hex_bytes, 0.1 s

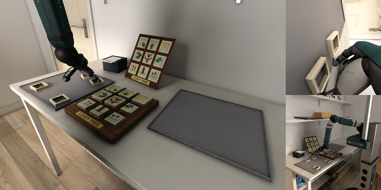R -244 314 728, 55 75 36, -56 0 83, 46, tips 15 5 124, 15 88 125, 6 44 74. Camera 351, 1 50 87, 100 -2 0

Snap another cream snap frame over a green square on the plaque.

81C80081F8008008009CB8008118008007EC800800800800
